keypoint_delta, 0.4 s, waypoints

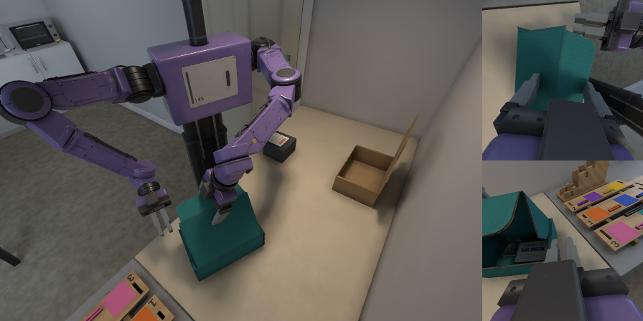R -265 606 362, 45 41 -79, -87 -1 -50, 16. L -120 530 391, -40 91 9, -45 -28 85, 88. Base. Camera 725, -4 68 74, 100 6 0

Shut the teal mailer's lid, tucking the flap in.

R500500500 L486507521518524469514492477 B500500500
